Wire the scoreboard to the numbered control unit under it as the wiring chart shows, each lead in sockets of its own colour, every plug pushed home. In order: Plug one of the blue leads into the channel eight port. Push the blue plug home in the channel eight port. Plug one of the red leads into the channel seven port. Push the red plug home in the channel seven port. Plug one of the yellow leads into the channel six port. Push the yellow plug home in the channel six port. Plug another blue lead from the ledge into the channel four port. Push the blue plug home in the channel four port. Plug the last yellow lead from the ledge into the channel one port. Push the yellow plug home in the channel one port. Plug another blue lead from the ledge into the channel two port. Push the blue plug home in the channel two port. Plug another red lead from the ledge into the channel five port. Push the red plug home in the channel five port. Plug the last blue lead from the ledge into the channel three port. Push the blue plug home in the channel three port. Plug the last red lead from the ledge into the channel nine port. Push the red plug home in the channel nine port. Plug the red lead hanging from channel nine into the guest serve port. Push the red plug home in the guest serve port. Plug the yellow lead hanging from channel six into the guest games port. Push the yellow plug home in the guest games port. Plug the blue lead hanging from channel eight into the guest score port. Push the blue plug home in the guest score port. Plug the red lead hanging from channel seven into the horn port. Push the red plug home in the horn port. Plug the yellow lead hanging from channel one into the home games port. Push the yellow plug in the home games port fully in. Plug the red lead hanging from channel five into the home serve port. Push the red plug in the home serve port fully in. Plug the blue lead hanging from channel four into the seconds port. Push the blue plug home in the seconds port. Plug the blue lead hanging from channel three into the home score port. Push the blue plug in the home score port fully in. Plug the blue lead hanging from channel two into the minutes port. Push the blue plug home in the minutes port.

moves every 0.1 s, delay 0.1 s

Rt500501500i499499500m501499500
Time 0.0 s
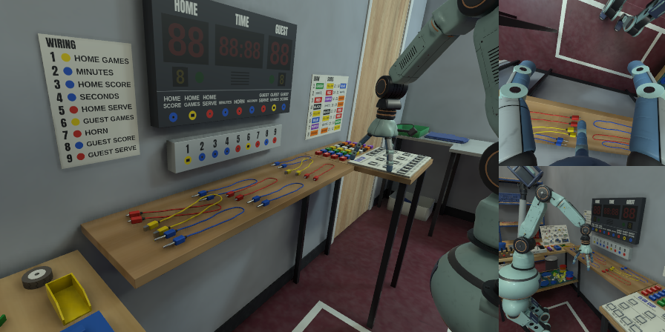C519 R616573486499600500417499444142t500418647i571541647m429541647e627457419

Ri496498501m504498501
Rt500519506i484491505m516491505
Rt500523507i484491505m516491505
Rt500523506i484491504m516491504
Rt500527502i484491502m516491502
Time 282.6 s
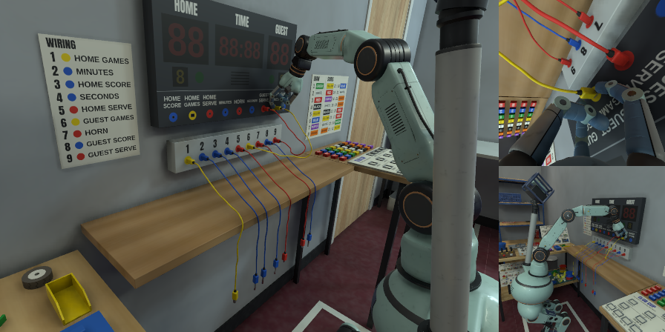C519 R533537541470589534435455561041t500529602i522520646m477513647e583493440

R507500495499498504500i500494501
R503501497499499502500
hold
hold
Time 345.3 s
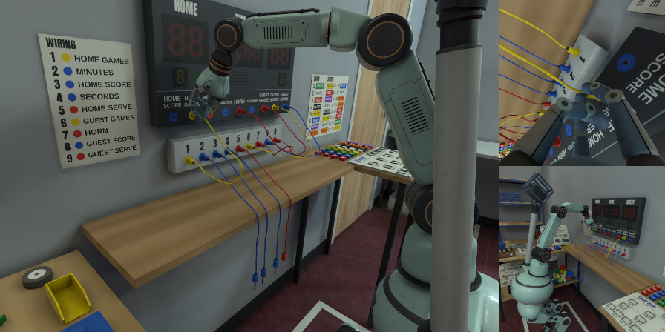C519 R465538461464588533435452559016t500528602i509503648m490504648e570487413

hold
hold
hold
R501501501
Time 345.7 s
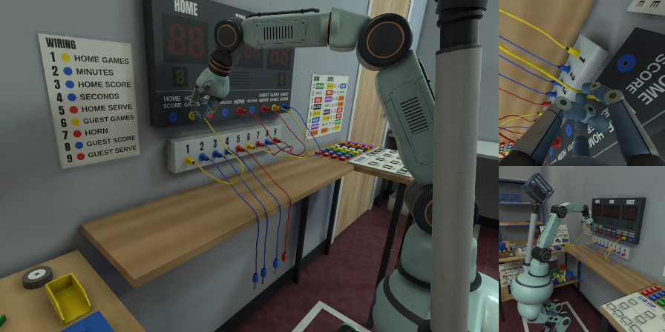C519 R465538461464588533435452559015t500527600i508503648m491503648e570487413

R500502502
R496501505
R491500508t500501502
R488500510t500500499i491501497m510501496
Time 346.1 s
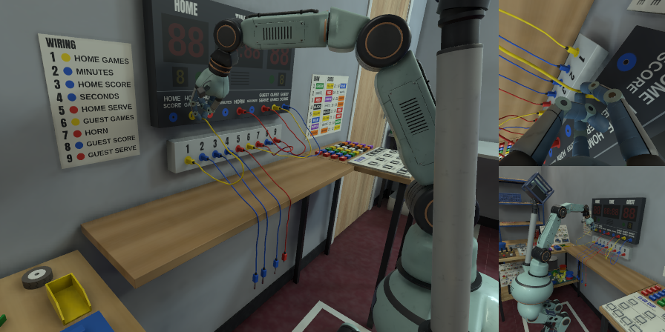C519 R464538462465588532435452559014t500527600i509499647m491500647e569487413

R487500511i493506499m508505498
R490500510i495511501m507510500
R493502507i490507498m511507497
Rt500500501i490508499m511508498
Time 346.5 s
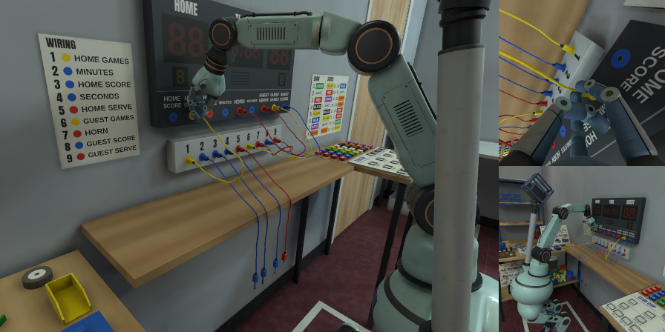C519 R462537464465588532435453559017t500527599i509493645m491493644e565490415

hold
hold
Rt500501502i507505503m495504501
Ri506504500m494504500
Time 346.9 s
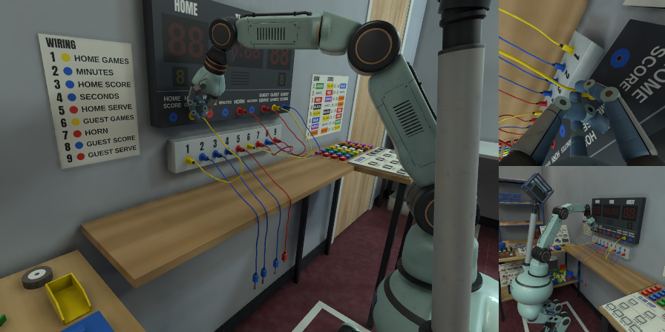C519 R462537464465588532435452559018t500527600i508492644m491492644e565490415

hold
Rt500500498i504508500m495507500
Rt500499498i502511501m497509500
Ri503515503m495507500
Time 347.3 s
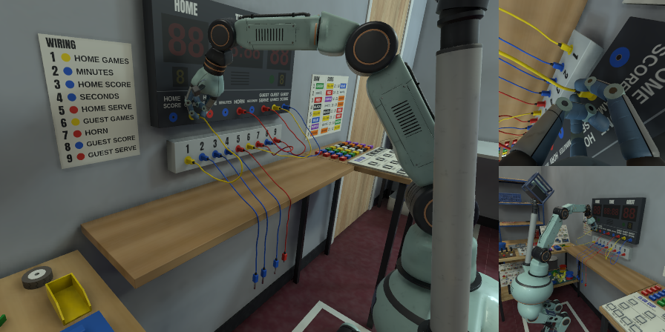C519 R461537465465588532435452559023t500528600i512490641m486496643e564490415

Ri506516506m489506503
Ri510516506m489503503
Ri514510505
Rt500501501i511505502m498504501
